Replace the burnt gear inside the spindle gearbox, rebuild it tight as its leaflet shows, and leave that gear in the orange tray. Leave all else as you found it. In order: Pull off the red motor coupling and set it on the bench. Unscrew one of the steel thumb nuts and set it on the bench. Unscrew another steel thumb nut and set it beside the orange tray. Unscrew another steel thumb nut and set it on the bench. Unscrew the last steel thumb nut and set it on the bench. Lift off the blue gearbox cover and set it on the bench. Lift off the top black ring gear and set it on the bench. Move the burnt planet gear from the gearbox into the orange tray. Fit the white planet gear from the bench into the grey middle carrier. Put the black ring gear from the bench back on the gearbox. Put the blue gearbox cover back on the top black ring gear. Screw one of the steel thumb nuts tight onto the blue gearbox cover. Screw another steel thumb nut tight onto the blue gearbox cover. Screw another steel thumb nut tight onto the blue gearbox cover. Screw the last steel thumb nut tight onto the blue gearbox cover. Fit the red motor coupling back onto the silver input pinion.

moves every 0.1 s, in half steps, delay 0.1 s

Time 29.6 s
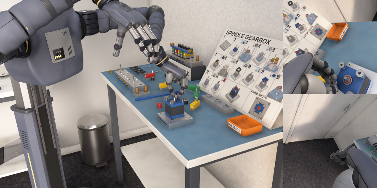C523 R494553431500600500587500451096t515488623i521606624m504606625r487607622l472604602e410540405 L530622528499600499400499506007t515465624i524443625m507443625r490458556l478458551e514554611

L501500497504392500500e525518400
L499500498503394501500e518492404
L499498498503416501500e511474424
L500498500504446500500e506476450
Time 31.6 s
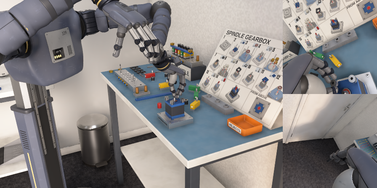C523 R494553430500600500587500451096t515488623i521606624m504606625r487607622l472604602e410540405 L530620527500600500418500443012t515467624i524440626m507440626r490458556l478458551e519546588

L499500503500608500500r500502503l500501503
L499500503500608500500m500499500r500502506
L498500501498606501500r500500505l501503504e462498597
L498500501497598499500r500500503l501501504
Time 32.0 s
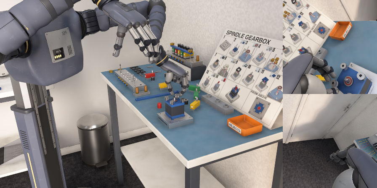C523 R494553431500600500587500451096t515488623i521606624m504606625r487607622l472604602e410540405 L531620528499600501402499521017t515469624i524437626m507437625r490460559l478459554e515545609

L500500500498590501500r500500502l500501504
L501500502498580501500r500500502e477488539
L503498501497566502500r500500502l500500502
L503500501497556502500r500500502
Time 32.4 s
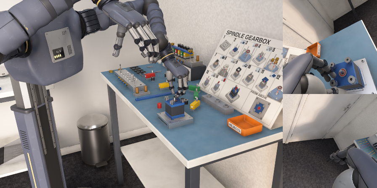C523 R494553431500600500587500451096t515488623i521606624m504606625r487607622l472604602e410540405 L530620528500600502439499579017t515469624i524437626m507437625r490459563l478461558e508543622

L503500501498552501500r500500502
L503500501500552500500e502506499
L502500499500556500500
L500500500500556500500
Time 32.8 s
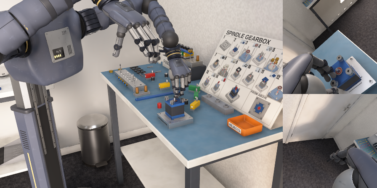C523 R494553430500600500587500451096t515488623i521606624m504606625r487607622l472604602e410540405 L531620528500600501476499597017t515469624i524437626m507437625r490459566l478461559e507542623

L500500500500556500500
L500500500500566500500
L500500500498580501500
L500500500498590501500e529522443
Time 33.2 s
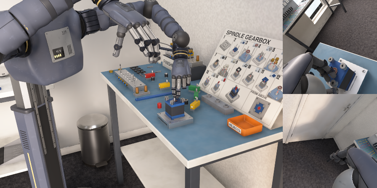C523 R494553430500600500587500451096t515488623i521606624m504606625r487607622l472604602e410540405 L531620528500600501521499598017t515469624i524437626m507437625r490459566l478461559e510547620

L502500499500600500500
L501500497500606500500e534512411
L499500498500608500500
L499500498500608500500e523498401
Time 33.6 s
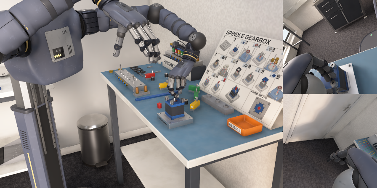C523 R494553430500600500587500451096t515488623i521606624m504606625r487607622l472604602e410540405 L531620528500600500582500558017t515469624i524437626m507437625r490459566l478461559e516551605

L500502500502608499500
L500502500502608499500
L500504500502608499500e504492424
L503504501501600497500
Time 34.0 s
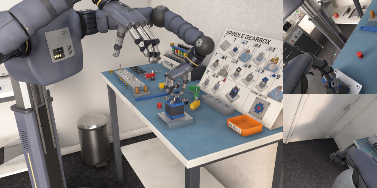C523 R494553430500600500587500451096t515488623i521606624m504606625r487607622l472604602e410540405 L530620527499600499598501479017t515469624i524437626m507437625r490459566l478461559e520552585

L503504501502574496500
L501504502503544498500
L501502502502520499500
hold
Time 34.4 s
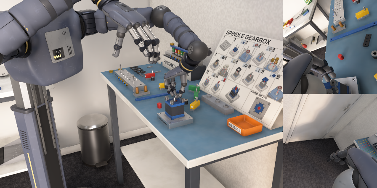C523 R494553430500600500587500451096t515488623i521606624m504606625r487607622l472604602e410540405 L531621527499600500571501430017t515469624i524437626m507437625r490459566l478461559e520551576

hold
hold
L500498500500498500500t500495500i500506500m500505500
L500500500500494500500
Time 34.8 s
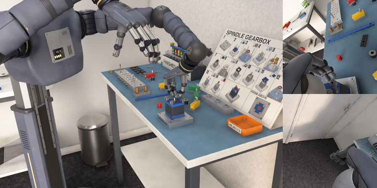C523 R494553430500600500587500451096t515488623i521606624m504606625r487607622l472604602e410540405 L531621527499600500570501428017t515469624i524437626m507437625r490459566l478461559e520551576

L501500502500484500500t500495500i500506500m500505500
L501500502500470500500t500501500i500505500m500505500e500500512
L498500501499440498500t500498499i499502499m500501499
L498500501499408498500t501493498i499503498m499502498r500500499e500508551
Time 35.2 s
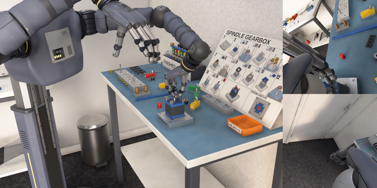C523 R494553430500600500587500451096t515488623i521606624m504606625r487607622l472604602e410540405 L531621527500600500582500443009t514467625i525443626m507442626r490459566l478461559e520551577

L501500502500394500500t502488497i498504498m499503498r500500497l501500497
Re500500500 L501500502500392500500t502490497e493502578
L498500501500392500500t502490497i499505498m500504498r500500497
L498498501500392500500t502490497i499507498m500505498r500500497l501499498e479496595
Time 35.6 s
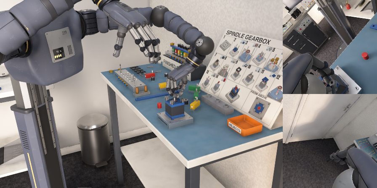C523 R494553430500600500587500451096t515488623i521606624m504606625r487607622l472604602e410540405 L531621528500600501598499519007t514464624i524442626m506442625r490460563l479461557e519552591

L498498501498392501500t502489497l501499498
Re501498502 L498500501497392499500r500500497l500500498e467486594
L498500501499394498500l500500498
L498498501499400498500r500499497l500500498e467472566
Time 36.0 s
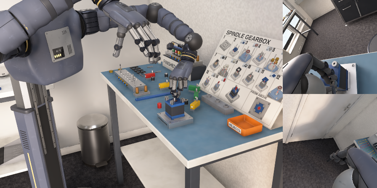C523 R494553431500600500587500451096t515488623i521606624m504606625r487607622l472604602e410540405 L531622528500600501552499585006t514464624i524443626m506443625r490460560l479460554e514550611

L498500501499416498500
L497500499499436498500r500499498l500499498e484468523
L497500499500444500500
L498500501500446500500e491486512
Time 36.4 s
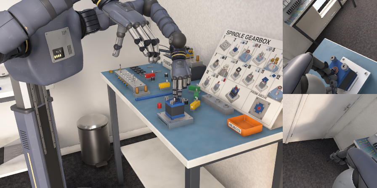C523 R494553430500600500587500451096t515488623i521606624m504606625r487607622l472604602e410540405 L531621528500600501496499600006t514464624i524443626m506443625r490459557l479459552e509544621

L497500499500446500500t503489497r499499499l500499499e491510517
L497500499500444500500e495526512
L497500499500444500500e498536508
L500500500500442500500e503534501
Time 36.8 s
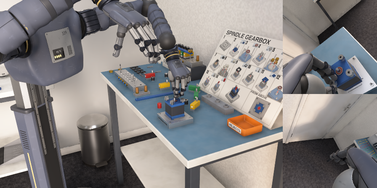C523 R494553430500600500587500451096t515488623i521606624m504606625r487607622l472604602e410540405 L530621528500600500456500590006t514464624i524444626m506442625r490458556l478458551e507545624

L500500500503432501500
L499500498502418499500
L499500498502408499500
L499500498500400500500
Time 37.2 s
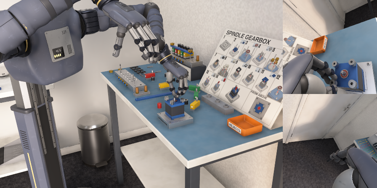C523 R494553430500600500587500451096t515488623i521606624m504606625r487607622l472604602e410540405 L530621528500600500415499553006t514464624i524443626m506442625r490458556l478458551e509551621

L502500499502392499500e541512404
L502500499502390499500
L502500499503390501500e528516398
L500500500503390501500e521500397
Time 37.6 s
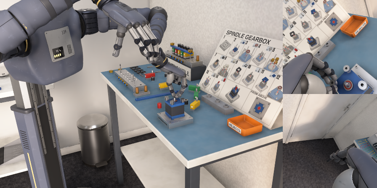C523 R494553430500600500587500451096t515488623i521606624m504606625r487607622l472604602e410539405 L530621528500600499403500475006t515465625i524443626m506443625r490458556l478458551e517554602

L500500500503404501500e516480412
Re500498500 L500500500503432501500e506474439
L498498501503462501500e502480464
L498500501504484502500
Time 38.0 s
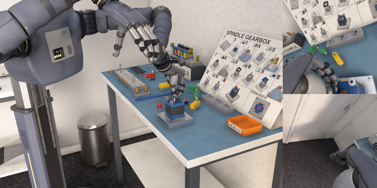C523 R494553430500600500587500451096t515488623i521606624m504606625r487607622l472604602e410540405 L531621527501600499435500424006t514465625i524444626m506443625r490458556l478458551e520552585

L500500500
hold
L498500501500500500500
hold
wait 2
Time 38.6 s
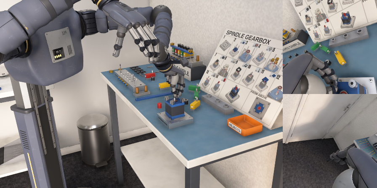C523 R494553430500600500587500451096t515488623i521606624m504606625r487607622l472604602e410540405 L530621527500600501438500421006t515465625i524443626m506443625r490458556l478458551e520551583

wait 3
L498500501500502500500t501494498i499504498m500502499e500492500
L498498501500506500500t500499500i500501500m500501500e499480498
L498496501500518500500t500501500i500499500m500499500e499474505
L498494501500534500500t500503500i500498500m500497500
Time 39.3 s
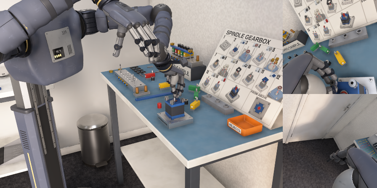C523 R494553430500600500587500451096t515488623i521606624m504606625r487607622l472604602e410540405 L530621527500600501437500423008t515465625i525443626m506442625r490458556l478458551e520549583

L501496502498566501500t500504500i499497500m500496500e495478542
L500498500498594501500t500504500i500496500m500496500
L498498501498606501500i500496500r500500501l500500501
L499498503498608501500t500501500m500499500r500500503l500501504
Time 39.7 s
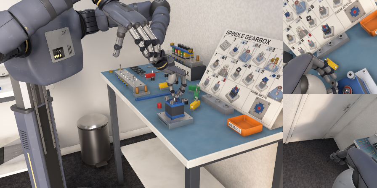C523 R494553430500600500587500451096t515488623i521606624m504606625r487607622l472604602e410540405 L530621527499600500408500460015t515469625i524439626m506438625r490458556l478458551e519544592

L499498503499608498500t500499500r500501503l500501503
L500498500497606499500i499500500r500502507l501502505
L500500500498600501500r500501505l500500503e462496585
L501500502498592501500l500500503
